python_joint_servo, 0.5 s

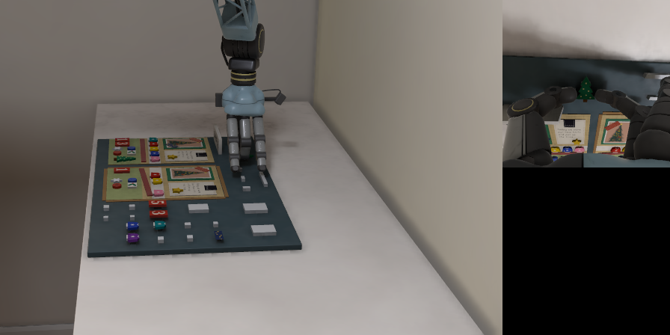R joints -2 94 40 66 111 -45 -22, 750 300 877, -1 -2 -100, -13 -99 3, 29, tips 0 -27 158, 30 124 157, 0 25 160, -30 122 159. Torso joints 905. Camera 249 -1532 1542, 26 90 -34, 96 -27 3
arm.servo_j([-0.031, 1.637, 0.691, 1.155, 1.936, -0.777, -0.378])
arm.gripper.move(0.029)
arm.move_thumb(0.000, -0.027, 0.158)
arm.move_index(0.030, 0.124, 0.157)
arm.move_middle(0.000, 0.025, 0.160)
arm.move_ring(-0.030, 0.122, 0.159)
torso.move(0.905)

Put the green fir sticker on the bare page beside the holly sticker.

arm.gripper.move(0.022)
arm.move_thumb(0.000, -0.025, 0.158)
arm.move_middle(0.000, 0.019, 0.160)
arm.move_ring(-0.030, 0.124, 0.157)
